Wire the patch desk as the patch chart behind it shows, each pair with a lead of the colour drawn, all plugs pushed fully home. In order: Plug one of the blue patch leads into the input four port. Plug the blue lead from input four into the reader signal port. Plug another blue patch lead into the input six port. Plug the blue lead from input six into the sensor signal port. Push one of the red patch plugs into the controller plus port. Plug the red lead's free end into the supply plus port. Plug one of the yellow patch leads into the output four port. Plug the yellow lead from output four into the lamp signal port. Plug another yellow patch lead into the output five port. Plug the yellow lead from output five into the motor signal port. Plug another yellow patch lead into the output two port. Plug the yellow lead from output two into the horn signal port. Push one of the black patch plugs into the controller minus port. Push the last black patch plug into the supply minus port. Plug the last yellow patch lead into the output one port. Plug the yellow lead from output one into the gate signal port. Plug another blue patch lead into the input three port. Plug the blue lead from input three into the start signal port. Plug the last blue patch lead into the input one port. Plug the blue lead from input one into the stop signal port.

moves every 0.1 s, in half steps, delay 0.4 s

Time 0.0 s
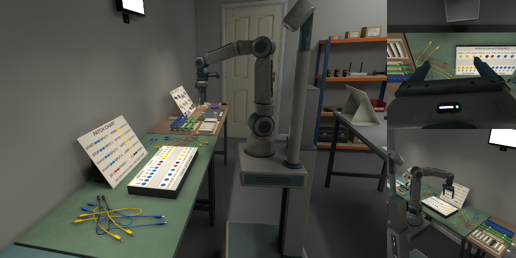C519 R512579597500600500486500401110e586504552

hold
B500500498
B500500493
B500500486
B500500479
B500500472
B500500465
R502500501 B500500459
B500500454
B500500449
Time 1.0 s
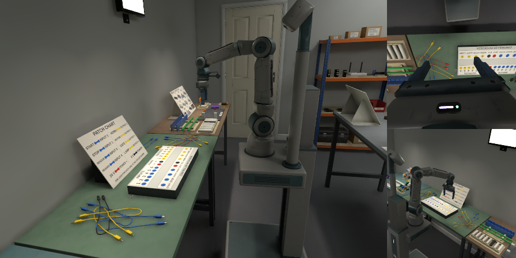C519 R515579601500600500481500402110e586504553

B500500443
R499500502 B500500438
B500500433
B500500429
B500500426
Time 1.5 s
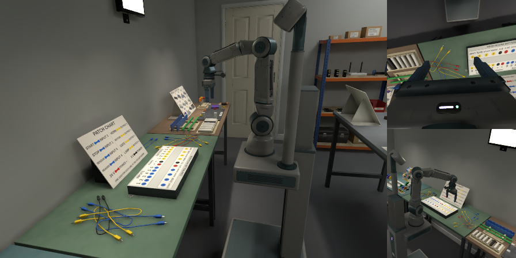C519 R526579614500600500465500406110e588504555

R502500501 B500500422
B500500419
B500500417
B500500416
B500500414
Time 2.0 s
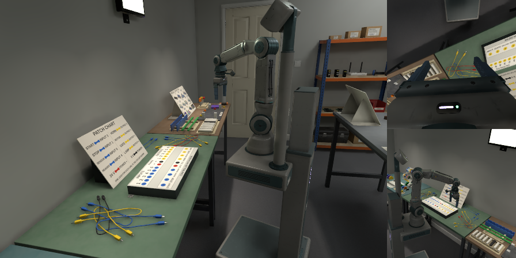C519 R546579631500600500442500418110e591504558

B500500413
B500500413
B500500414
B500500415
B500500417
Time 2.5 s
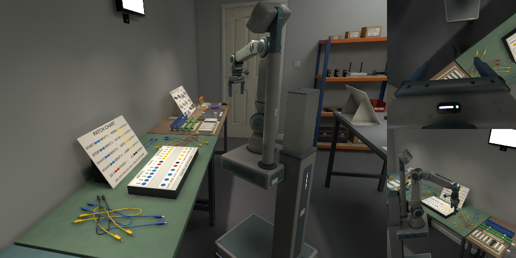C519 R576579644500600500420500440110e596504560

B500500419
B500500422
B500500425
B500500429
B500500433
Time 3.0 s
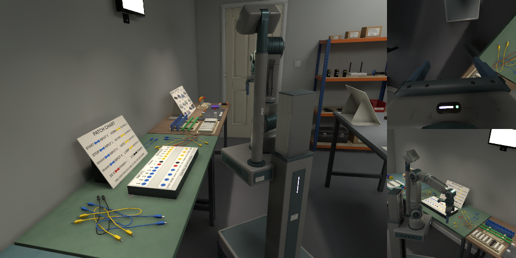C519 R608579647500600500405500468110e601504561

B500500438
B500500443
R498500499 B500500448
B500500454
B500500460
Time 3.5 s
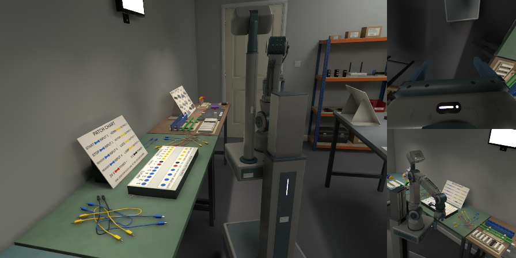C519 R635579641500600500400500494110e605504560

B500500467
B500500473
R499500502 B500500480
B500500487
B500500493
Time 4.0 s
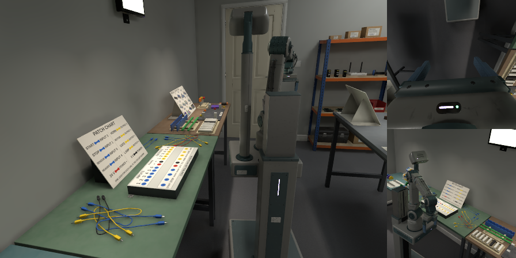C519 R651579633500600500401500512110e608504559

B504500498
B515500500
B530500501
B544500501
R500500504 B554500501
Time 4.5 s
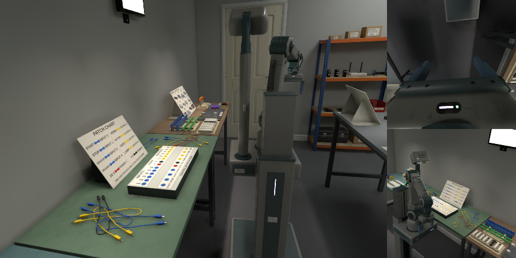C519 R656579630500600500402500518110e608504559

B559500501
B559500501
B554500500
B546500500
B534500500
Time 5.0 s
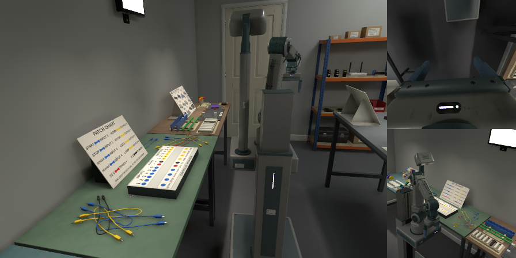C519 R659579651500600500402500518110e613504582

B519500500
B506500501
B500500506
B500500513
B502500521
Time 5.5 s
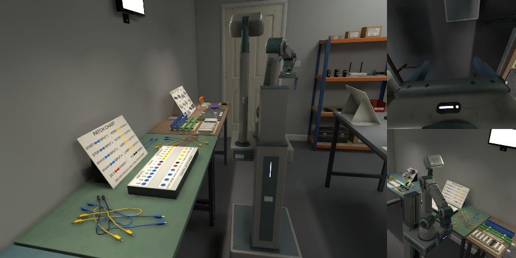C519 R664579676500600499402500517110e616504604

B504500528
B504500535
R499500502 B505500541
B506500547
B506500553
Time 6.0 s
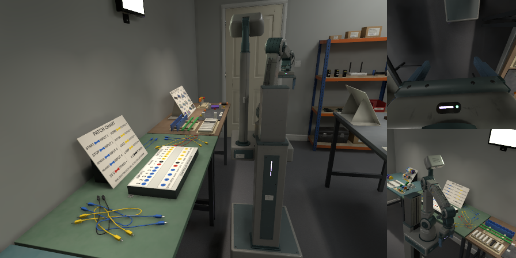C519 R660579679500600500401500513110e616504605

B507500558
R498500499 B508501563
B508501568
B508501572
B509501575
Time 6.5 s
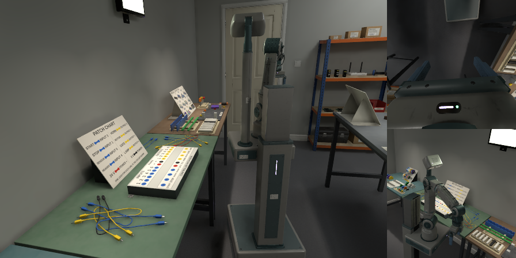C519 R644579689500600500400500496110e613504609

B510501579
B510501582
B510501584
B510501585
B510501585
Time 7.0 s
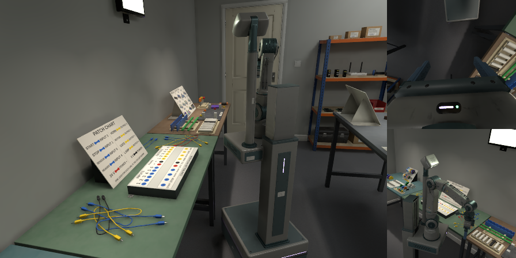C519 R617579700500600500405500470110e608504615

B510501585
B510501585
B510501584
B510501582
B509501580
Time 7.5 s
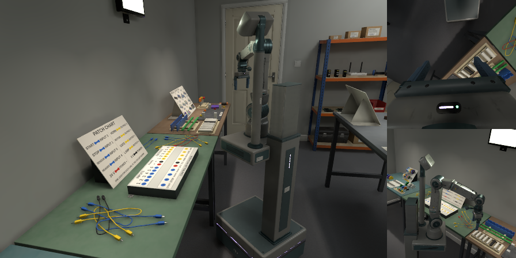C519 R582579702500600500419500442110e600504619

B509501577
B509501573
B508501569
B507501564
B507501560
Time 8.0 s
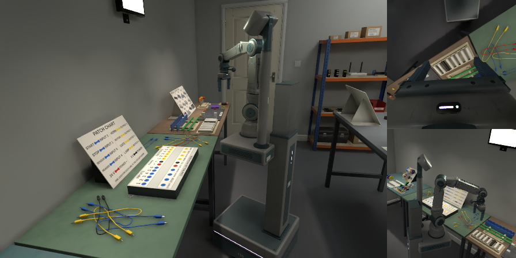C519 R549579694500600500440500420110e592504620

B507501554
B506501549
B505501542
R502500501 B504501536
R502500501 B503501529
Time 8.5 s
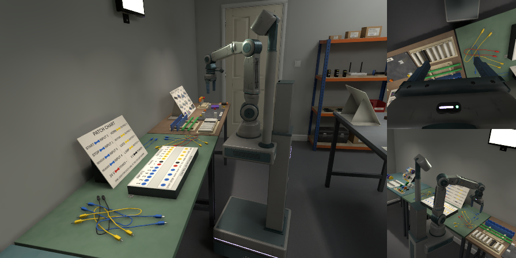C519 R525579681500600500462500408110e585504619

B502501523
B502501516
R502500501 B501501509
hold
hold
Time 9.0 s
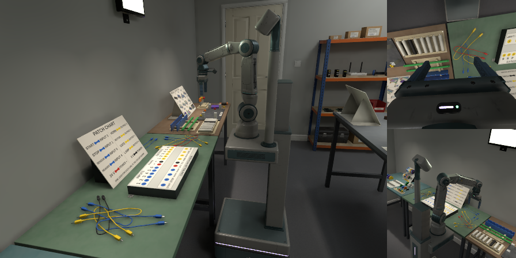C519 R514579671500600500475500403110e582504618

hold
hold
R485510499500500500460 B500500500
R468520497500498500460
R439538495500492496460
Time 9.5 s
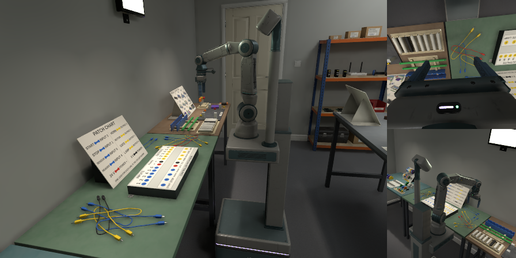C519 R512579669500600500477500403110e581504618

R418550493498484490460
R405558491498472483460
R405558491500460479488
R408558490500454478500
R406558489501452476500
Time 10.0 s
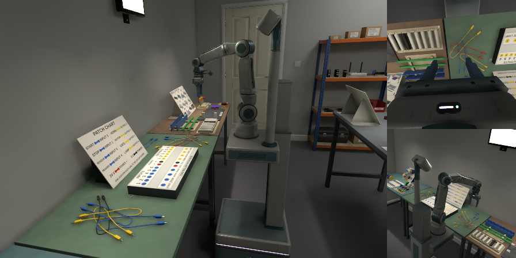C519 R503585669503600500481500402054e566505618

R405560491504452475500
R405560491509452475500
R407558492510452476500
R407558492512452477500
R407558492513450480500
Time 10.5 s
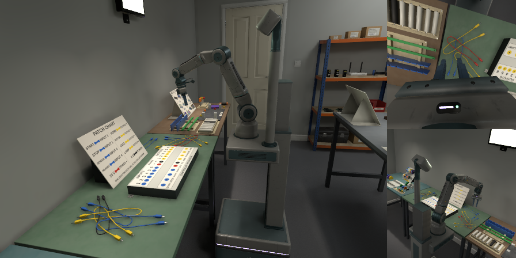C519 R477600666523597504520500402027e531518618

R406558489515450481500
R405558491518452482500
R403562492522450484500e433598465
R407568492524448485500
R413574490524448485500
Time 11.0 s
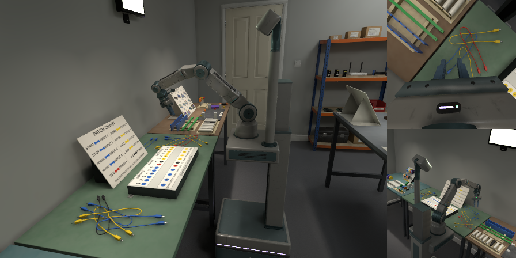C519 R452616664537589528561499421027e506540615

R429582494521456491500
R447588497519466494500
R473584499513478498500
R489574499
R499550502
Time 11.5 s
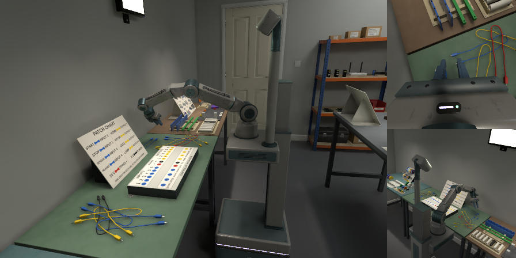C519 R428635661530575560590499457027e491566607

R501532503
R500516500
hold
R500498500500498500500
hold
